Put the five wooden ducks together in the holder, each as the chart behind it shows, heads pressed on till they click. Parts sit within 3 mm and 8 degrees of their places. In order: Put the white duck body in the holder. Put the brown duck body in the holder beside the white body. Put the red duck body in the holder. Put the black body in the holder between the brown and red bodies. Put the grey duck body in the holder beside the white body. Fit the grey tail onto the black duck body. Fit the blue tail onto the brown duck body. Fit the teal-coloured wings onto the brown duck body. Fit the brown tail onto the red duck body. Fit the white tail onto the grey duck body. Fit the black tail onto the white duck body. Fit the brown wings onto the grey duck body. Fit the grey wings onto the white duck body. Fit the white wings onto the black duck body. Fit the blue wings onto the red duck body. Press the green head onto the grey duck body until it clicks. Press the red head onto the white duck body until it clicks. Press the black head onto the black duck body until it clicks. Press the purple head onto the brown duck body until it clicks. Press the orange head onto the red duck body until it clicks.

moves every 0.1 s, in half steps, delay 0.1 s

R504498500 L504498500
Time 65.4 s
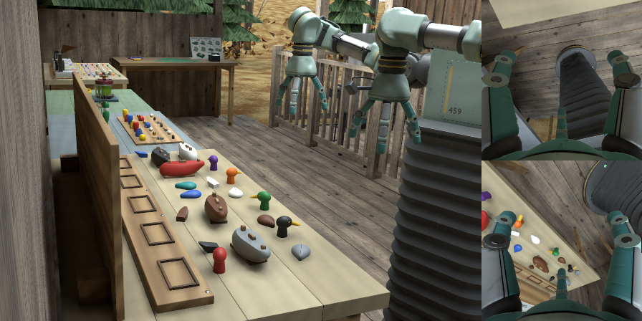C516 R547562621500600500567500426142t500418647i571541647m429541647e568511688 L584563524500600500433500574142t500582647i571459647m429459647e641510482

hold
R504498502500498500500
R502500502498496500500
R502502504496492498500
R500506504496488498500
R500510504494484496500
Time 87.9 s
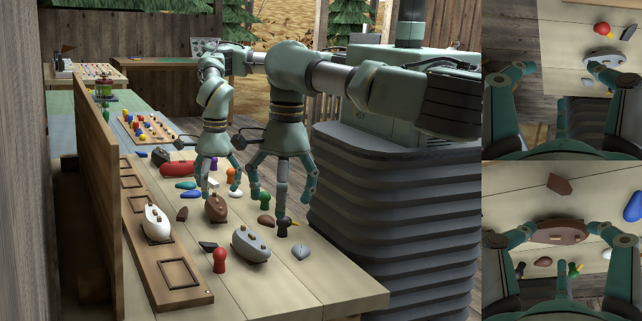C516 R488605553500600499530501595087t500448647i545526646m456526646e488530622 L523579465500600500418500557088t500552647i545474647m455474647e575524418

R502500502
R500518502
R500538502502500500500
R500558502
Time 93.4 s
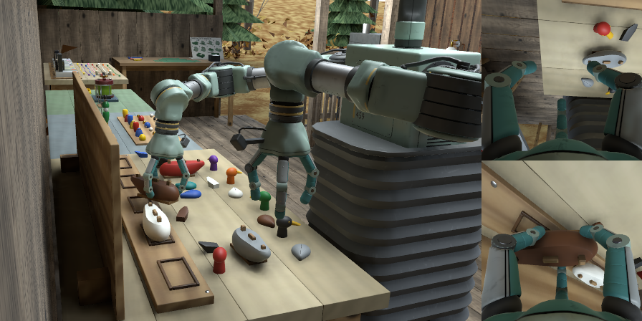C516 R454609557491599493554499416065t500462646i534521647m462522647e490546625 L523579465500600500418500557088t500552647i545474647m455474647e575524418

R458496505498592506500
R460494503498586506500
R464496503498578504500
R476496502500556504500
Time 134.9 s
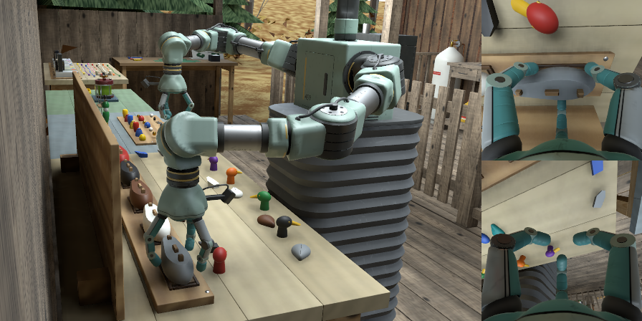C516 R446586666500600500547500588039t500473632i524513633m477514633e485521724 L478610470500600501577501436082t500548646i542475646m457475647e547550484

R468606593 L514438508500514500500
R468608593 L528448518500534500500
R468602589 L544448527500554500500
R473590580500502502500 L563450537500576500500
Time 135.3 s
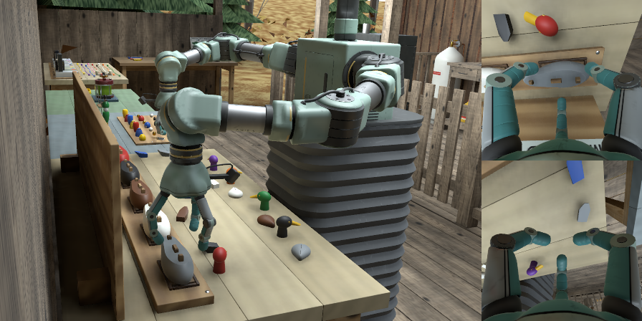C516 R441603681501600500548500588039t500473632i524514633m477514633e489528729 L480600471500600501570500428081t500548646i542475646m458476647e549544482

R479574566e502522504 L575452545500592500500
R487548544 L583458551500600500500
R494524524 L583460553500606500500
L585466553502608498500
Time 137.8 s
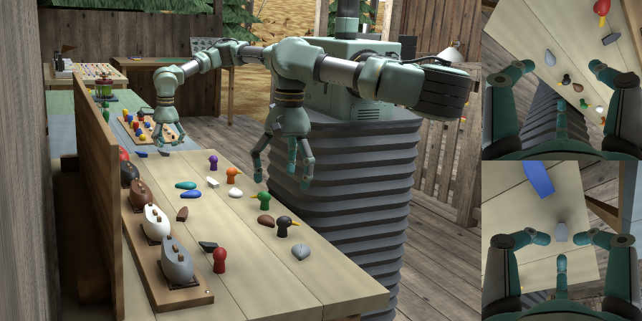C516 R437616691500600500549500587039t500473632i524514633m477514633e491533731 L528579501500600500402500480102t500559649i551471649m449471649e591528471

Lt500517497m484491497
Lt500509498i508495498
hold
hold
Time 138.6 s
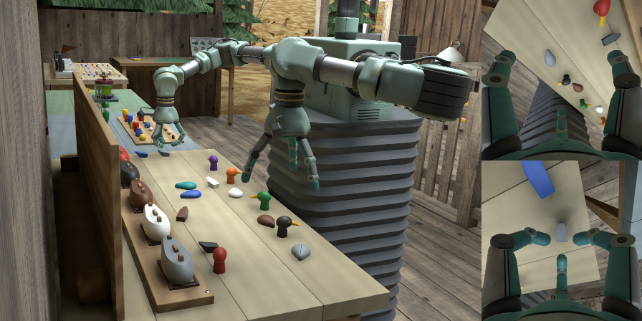C516 R437616691500600500549500587039t500473632i524514633m477514633e491533731 L528579501500600500402500480142t500582647i571459646m430459647e591528471

R504538500
R502534500
R502526500
R502516500
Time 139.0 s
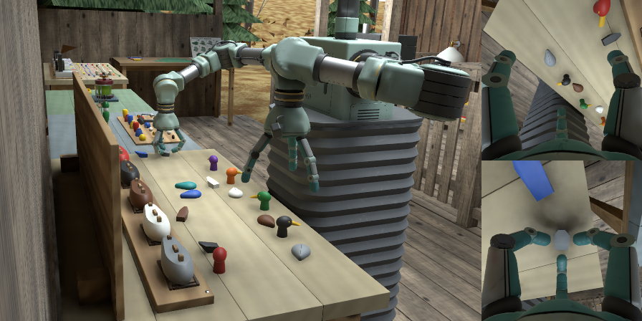C516 R437622691500600500549500587039t500473632i524514633m477514633e490535730 L528579501500600500402500480142t500582647i571459646m430459647e591528471

hold
hold
Rt500504500i496498500m504498500
Rm505497500
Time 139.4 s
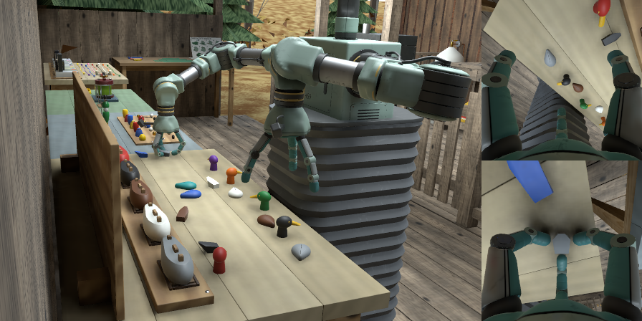C516 R437624691500600500549500587039t500473632i524513633m477514633e489536729 L528579501500600500402500480142t500582647i571459646m430459647e591528471

Rt500504500i495498500
Rt500503500i495498500m504498500
Rt500503500
Rt500503500
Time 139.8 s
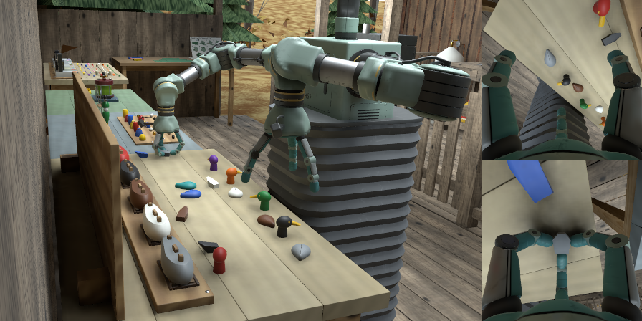C516 R437624691500600500549500587028t500477632i519511633m481511633e489536729 L528579501500600500402500480142t500582647i571459646m430459647e591528471

Rt500499499i498498498m502498498
hold
Rt500499499
Rt500502500i498499500m502499500
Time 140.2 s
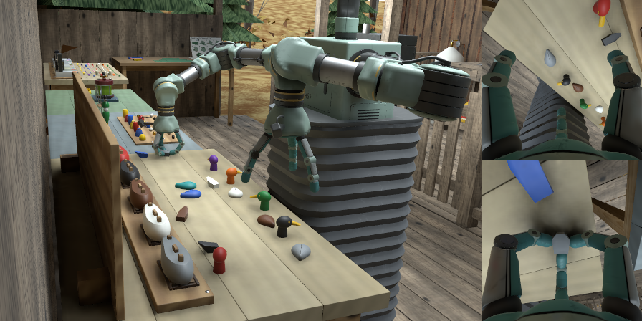C516 R437624691500600500549500587026t500477632i517510632m483509632e489536729 L528579501500600500402500480142t500582647i571459646m430459647e591528471

hold
hold
Rt500502499i498498499
Rm502499499
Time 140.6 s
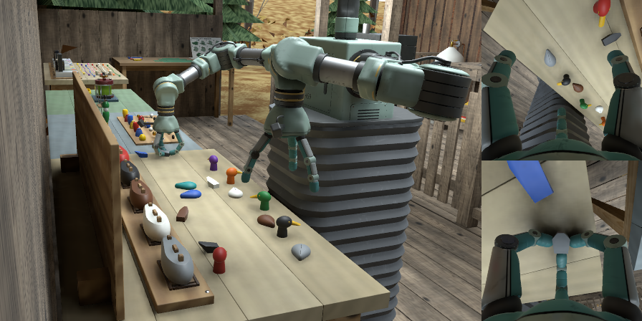C516 R437624691500600500549500587025t500478633i517510633m483509633e489536729 L528579501500600500402500480142t500582647i571459646m430459647e591528471

hold
R502492500 Lt500492500i492505500m507504500
R502482500 Lt500488500i489507500m511506500
R502466498 Lt500489500i490506500m510506500
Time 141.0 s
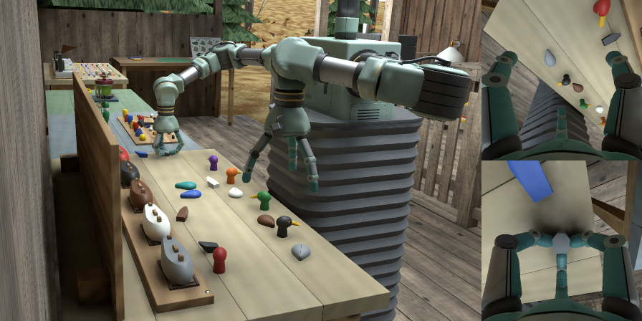C516 R437624691500600500549500587025t500478632i517510633m484509633e489536729 L528579501500600500402500480138t500577647i566461647m434462647e591528471

R500446492500502500500 Lt500492500i490506500m509505500
R498432482500508500500 Lt500494500i490506500m510506500
R493424468500516500500 Lt500495500i490506500m510506500
R489430446500526500500 Lt500494500i490506500m510506500
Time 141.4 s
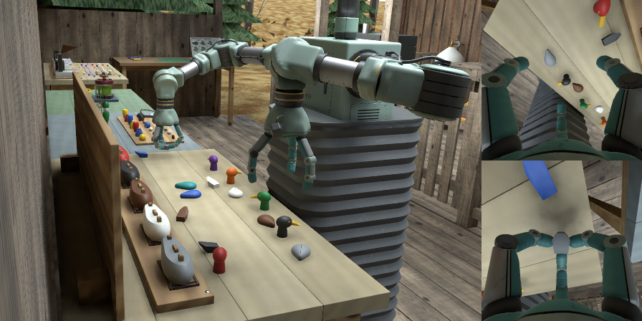C516 R437618690500600500550500587025t500478632i517510633m484509633e490534730 L528579501500600500402500480114t500567647i555468647m445468647e591528471

R481438420500538500500e457474453 Lt500493500i490506500m510506500
R474452394500550500500 Lt500492500i490506500m510506500
R468466371500560500500 Lt500492499i490506497m510506497
R463478351500568500500 Lt500491500i490506493m510506493
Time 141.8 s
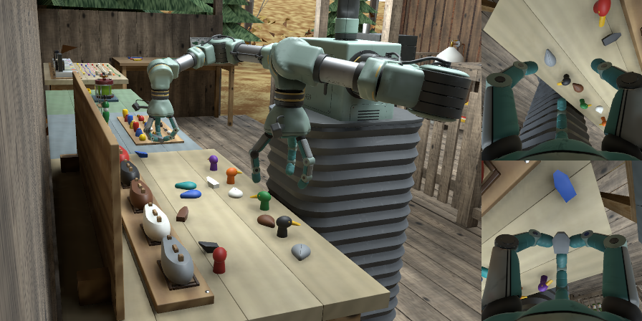C516 R433607677500600500568500574024t500478632i517510633m484509633e485530725 L528579501500600500402500480087t500557647i542476647m458476647e591528471

R461486339500574500500 Lt500491500i490506489m510506489
R461490331500578500500 Lt500491500i489506489m511506489
R459490329498580500500 Lt500489494i491505492m509505492
R459490331498580502500 Lt500488490i496502496m503502496
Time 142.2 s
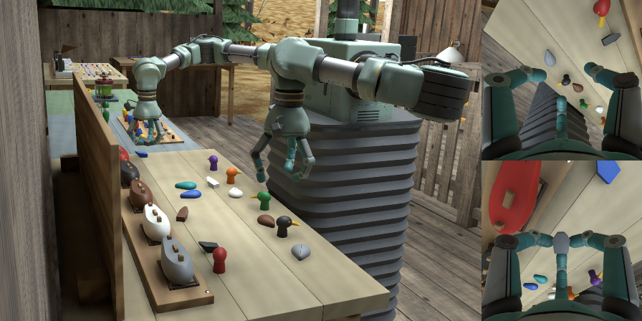C516 R426605652500600500591500541024t500478632i517510633m484509633e472529708 L527579501500600500402500480058t500546647i528484635m472484635e591529471

R461492337500578502500 Lt500488488i498501499m502501499
R467492351500570502500 Lt500488491i498501500m502501500
R472492374500560500500 Lt500494500i497502499m504502499
R480494408498544500500 Lt500505504i499501500m501501500
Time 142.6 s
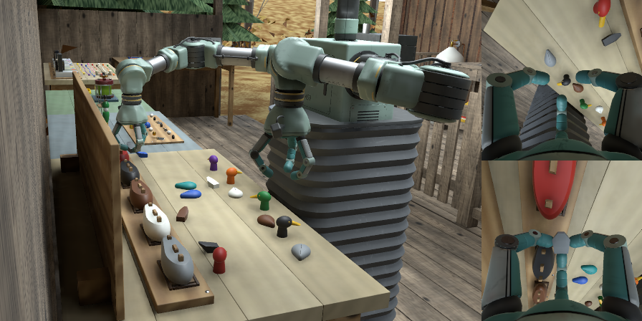C516 R420604627500600500600500501024t500478632i517510633m484509633e463531684 L528579501500600500402500480042t500530634i524486633m475486633e591529471

R489494448 Lt500502500
Lt500498495
R500498496500504502500 Lt500495495
R502498502 Lt500496498
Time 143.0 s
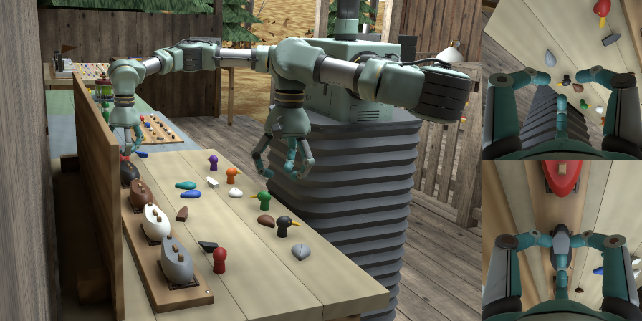C516 R417604617500600500599500486024t500478632i517510633m484509633e461532672 L528579501500600500402500480041t500531634i524487632m476487633e591529471

Lt500499499i499500499m501500499
Lt500498500i500499500m500499500
Lt500499500
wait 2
R500496506
hold
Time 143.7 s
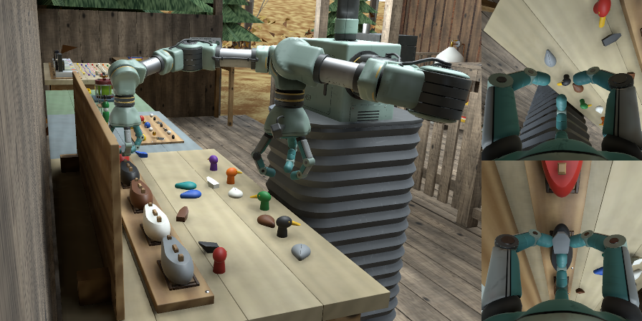C516 R417604617499600500599501486024t500478632i517510633m484509633e461532672 L528579501500600500402500480039t500528632i523486632m476486633e591529471

hold
R502498502
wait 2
R504508502
R504516502500502498500
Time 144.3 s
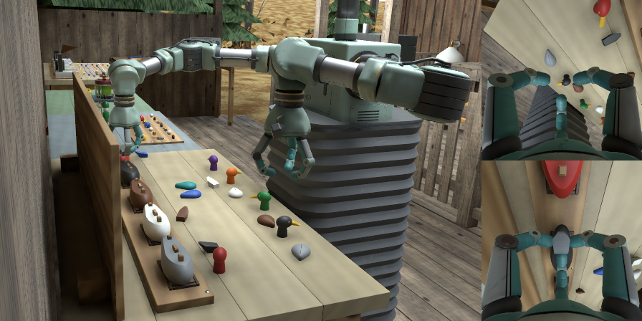C516 R417604618499600500599501486024t500478632i517510633m484509633e461532672 L528579501500600500402500480039t500528632i523486632m476486633e591529471

R504520502
R502518502
R502514502i498497498m501499499
R502512502
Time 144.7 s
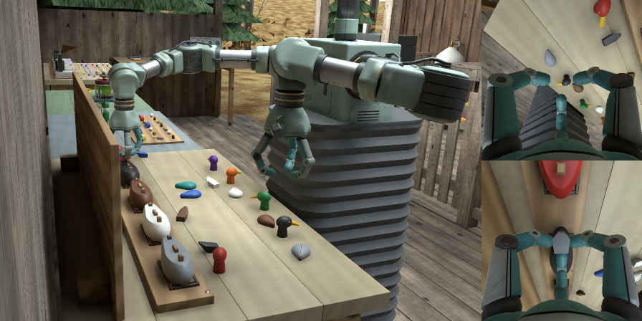C516 R417607618500600500599500485024t500478632i517510633m484509633e461534672 L528579501500600500402500480039t500528632i523486632m476486633e591529471

R502508502
R502506502
hold
hold
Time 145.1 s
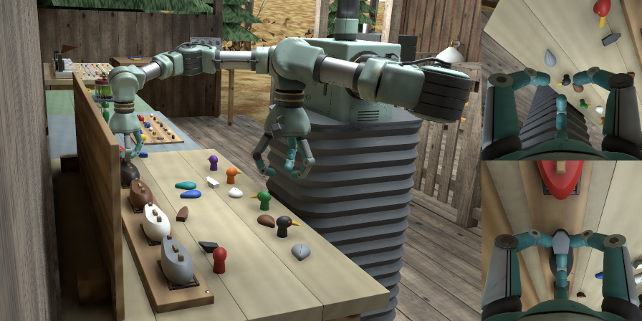C516 R417608618500600500599500485024t500478632i517509632m484509632e461535672 L528579501500600500402500480039t500528632i523486632m476486633e591529471

hold
hold
Rt500501500i499499500m500499500
Rt500501500i499500500m501500500
Rt500498500i501501500m499501500
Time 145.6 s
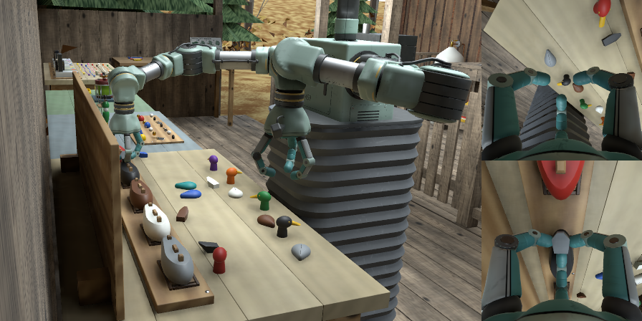C516 R417609618500600500599500485025t500478633i517510632m483509632e461536672 L528579501500600500402500480039t500528632i523486632m476486633e591529471

Rt500497500i503501500m497502500
Rt500496500i504502500m496502500
Rt500495500i506503500m494504500
Rt500497500m495503500
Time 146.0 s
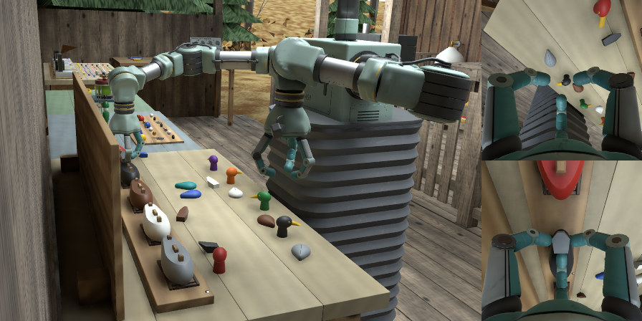C516 R417609618500600500599500485032t500474633i520511633m481511633e461536672 L528579501500600500402500480039t500528632i523486632m476486633e591529471

hold
hold
hold
R502492502
R502482502
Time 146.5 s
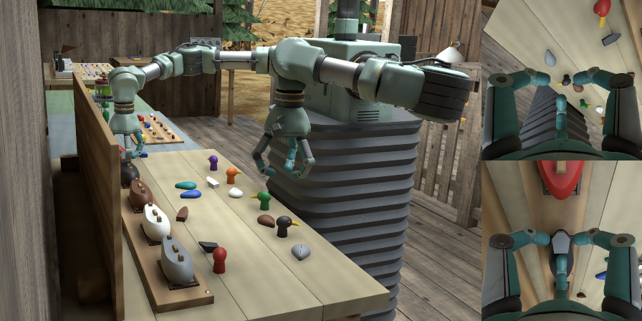C516 R417609618500600500599500485039t500472633i524513633m476514633e461536672 L528579501500600500402500480039t500528632i523486632m476486633e591529471

R502468502
R502454504
R502448506500498500500
R504452510500496500500
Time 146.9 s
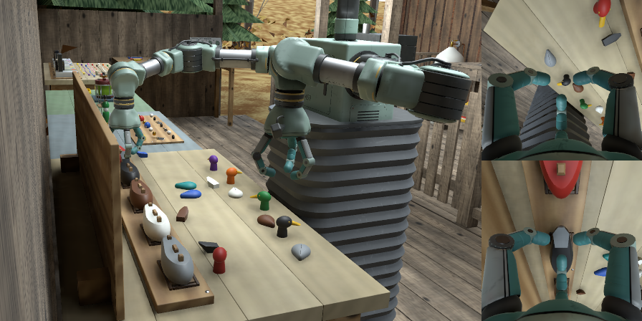C516 R417604618500600500599500485039t500472633i524514633m476514633e461533672 L528579501500600500402500480039t500528632i523486632m476486633e591529471

R504464520500488500500
R503474534500478500500
R501486562500458500500
R500500598500432500500
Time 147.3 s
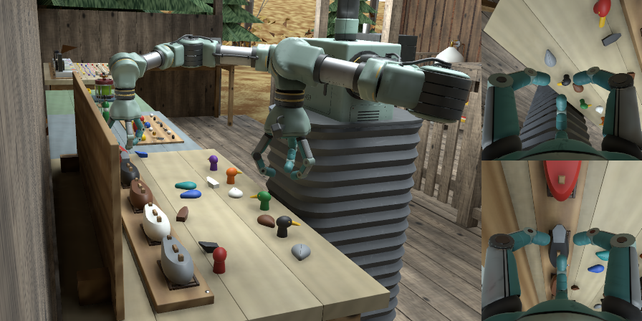C516 R417599620500600500600500490039t500472633i524514633m476514633e462529674 L528579501500600500402500480039t500528632i523486632m476486633e591529471

R500514632500408500500
R501526656498392500500
R503536668498384500500
R503540672498380500500
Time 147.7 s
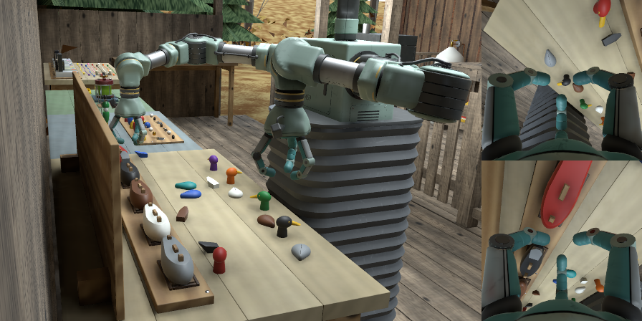C516 R417600637500600500595500532039t500472633i524513633m476514633e465528689 L528579501500600500402500480039t500528632i523486632m476486633e591529471

R503544672500378500500
R503544670500380500500
R503544656500388500500
R502544636500402500500
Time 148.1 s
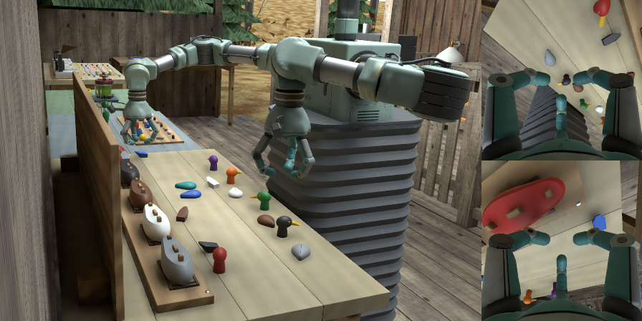C516 R417608667500600499549500587039t500472633i524513633m476514633e472530707 L528579501500600500402500480039t500528632i523486632m476486633e591529471

R502538604500424500500
R503530568500450500500
R501520536502472502500
hold
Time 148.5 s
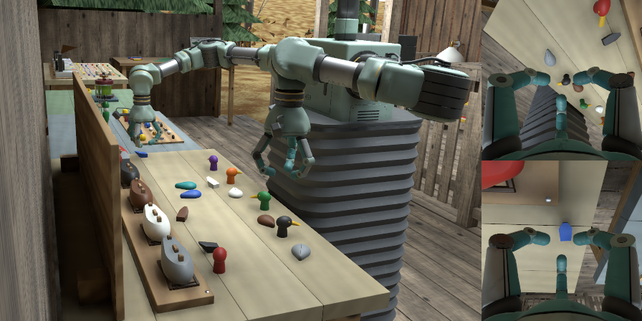C516 R418615684501600499510501599039t500472633i524513633m476514633e477533715 L528579501500600500402500480039t500528632i523486632m476486633e591529471

hold
hold
R504498500500500500500
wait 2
R502508500
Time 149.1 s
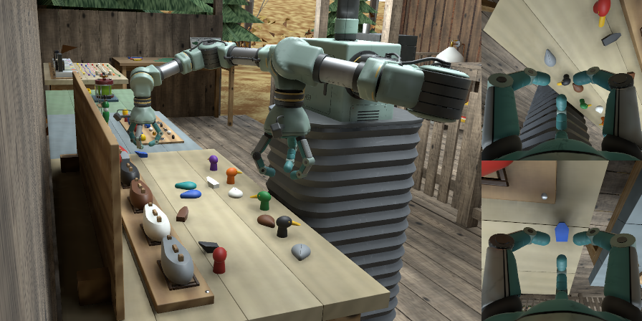C516 R418616685500600500507500600039t500472633i524513633m476514633e477534716 L528579501500600500402500480039t500528632i523486632m476486633e591529471

R500522500
R500534500
R502538500
R502534500
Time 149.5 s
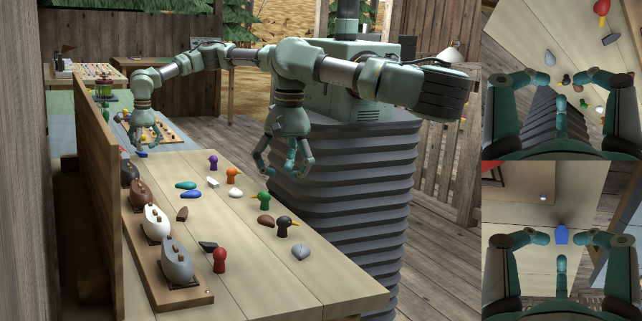C516 R417619685500600500507500600039t500472633i524513633m476514633e477535715 L528579501500600500402500480039t500528632i523486632m476486633e591529471

R504526500
hold
R502506500
R502500500
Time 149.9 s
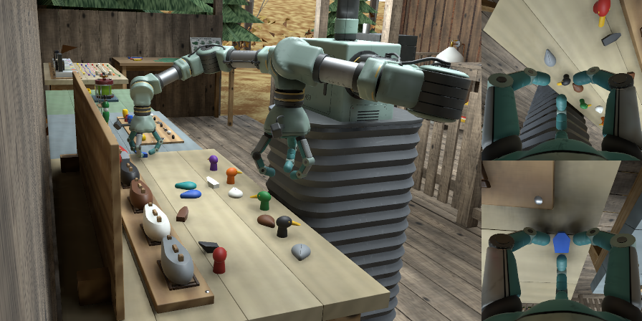C516 R418624685500600500507500600039t500472633i524513633m476514633e476538714 L528579501500600500402500480039t500528632i523486632m476486633e591529471

Rt500506500i496498500m504498500
Rt500507500
Ri495498500m504498500
Rt500504500i495498500m504498500
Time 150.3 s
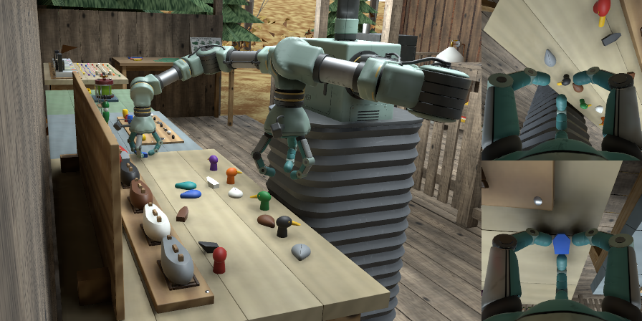C516 R417624685500600500507500600035t500475633i523513633m478513633e476538714 L528579501500600500402500480039t500528632i523486632m476486633e591529471

Rt500498499i499499499m501499499
Rt500500499i498499499m502499499
Ri498498499m502499499
hold
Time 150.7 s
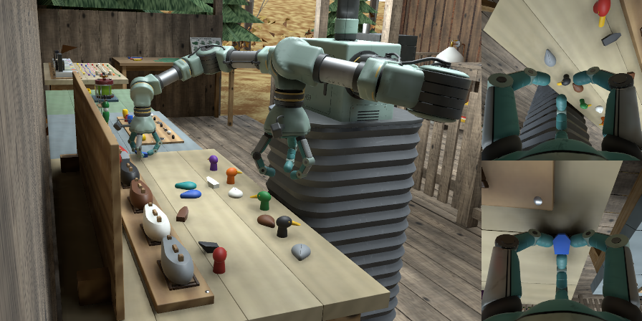C516 R417624685500600500507500600028t500478632i519511632m481511632e476538714 L528579501500600500402500480039t500528632i523486632m476486633e591529471

Ri498499499
Rt500502499m502499499
hold
hold
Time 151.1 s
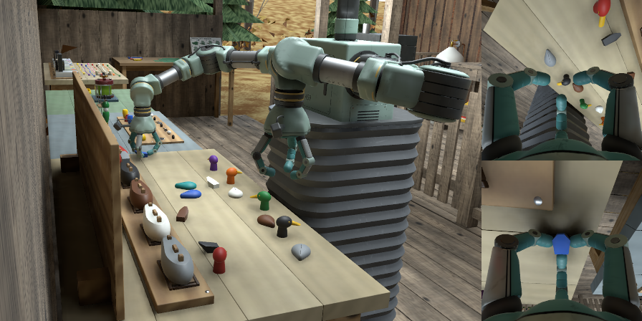C516 R417624685500600500507500600026t500478632i518510632m482510632e476538714 L528579501500600500402500480039t500528632i523486632m476486633e591529471

Rt500501500
hold
R504496498
hold
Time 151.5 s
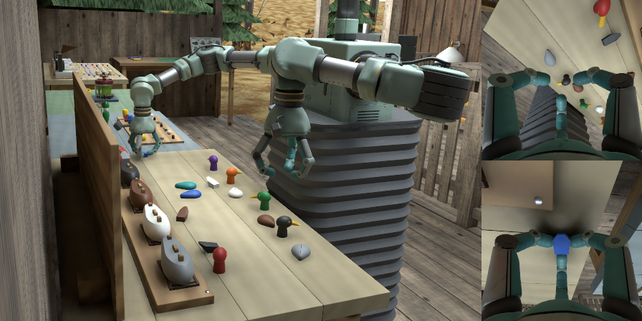C516 R417624685500600500507500600026t500478632i518511632m482510632e476538714 L528579501500600500402500480039t500528632i523486632m476486633e591529471

hold
hold
hold
R502488500
R502474498
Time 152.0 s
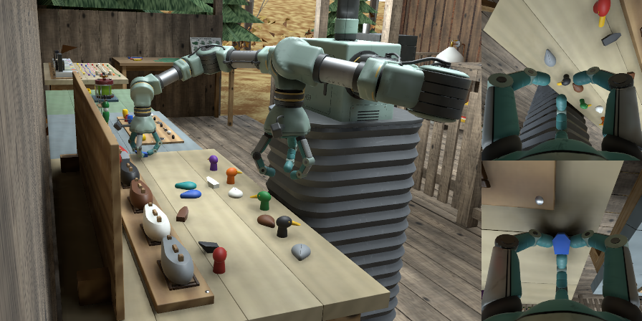C516 R418624685500600500507500600026t500478632i518511632m483510632e476538714 L528579501500600500402500480039t500528632i523486632m476486633e591529471

R502448496
R504424490498504500500
R506408480498510500500
R509406466500516500500e498450494
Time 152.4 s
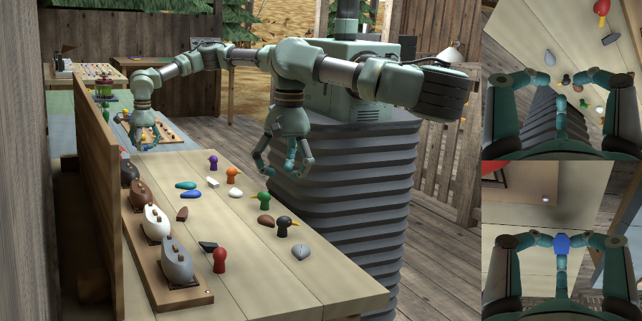C516 R418616684500600500508500600026t500478632i518511632m483510632e477535715 L528579501500600500402500480039t500528632i523486632m476486633e591529471

R511414444500524500500
R513426422500532500500
R518446396500544500500
R522464378500552500500
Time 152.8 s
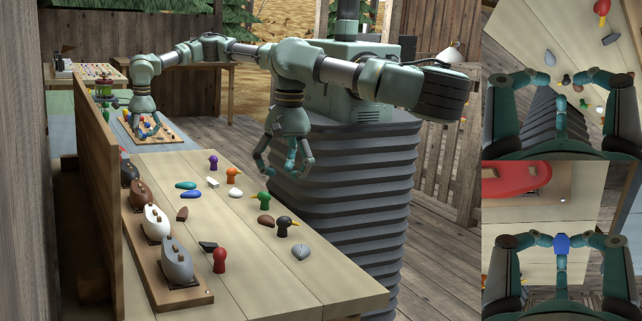C516 R419603675500600499521501598026t500478632i518511632m483510632e477528714 L528579501500600500402500480039t500528632i523486632m476486633e591529471

R524480356500562498500
R527490340500568498500
R529496330500574498500
R531498327500576500500
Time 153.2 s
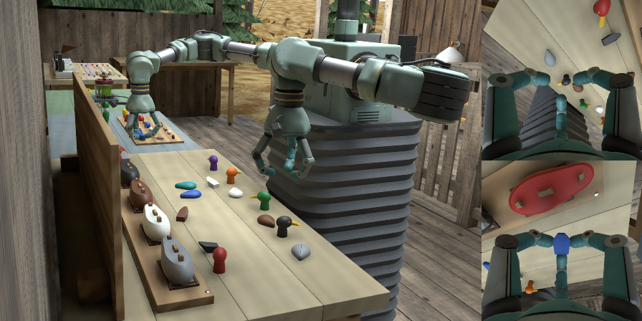C516 R422600656500600500548500588026t500478632i518511632m483510632e471526704 L528579501500600500402500480039t500528632i523486632m476486633e591529471

R531496325500576500500
R531498325498576500500
R529496324498576500500
R531498327498576500500i499498499m501499500
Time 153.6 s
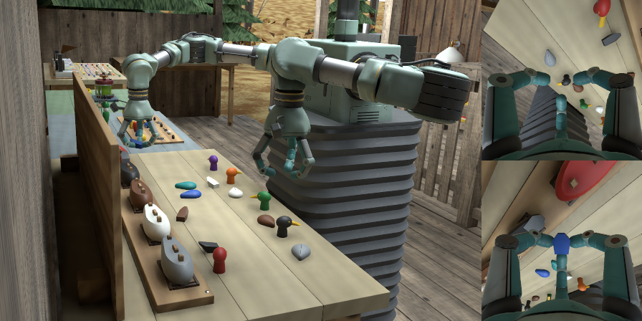C516 R426600624500600500582500557026t500478632i518511632m483510632e464527686 L528579501500600500402500480039t500528632i523486632m476486633e591529471

R531498327500576500500
R531498329500576500500
R529500334500574500500
R527502346498568500500
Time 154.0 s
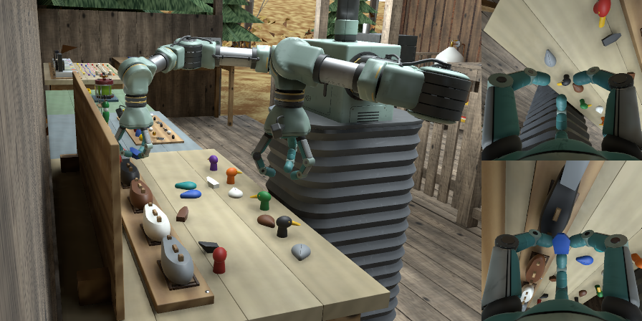C516 R430600596500600500598500519026t500478632i518510632m483510632e461530663 L528579501500600500402500480039t500528632i523486632m476486633e591529471

R524506374498556500500
R518510406498544502500
R513512442500528502500
R507512468500516502500
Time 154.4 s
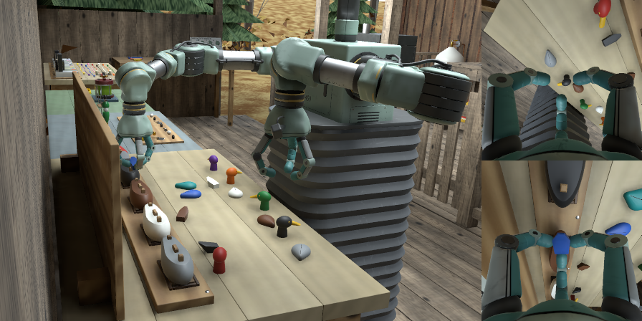C516 R433601578500600499600500491026t500478632i518510632m483510632e463533642 L528579501500600500402500480039t500528632i523486632m476486633e591529471

R504506486
hold
hold
hold
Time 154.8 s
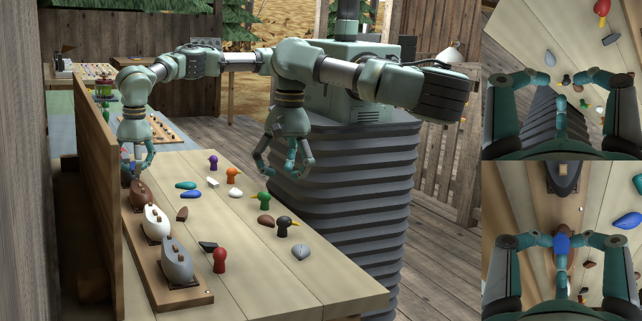C516 R434603573500600500599500484026t500478632i518510632m483510632e465534637 L528579501500600500402500480039t500528632i523486632m476486633e591529471

hold
hold
R502498506
hold
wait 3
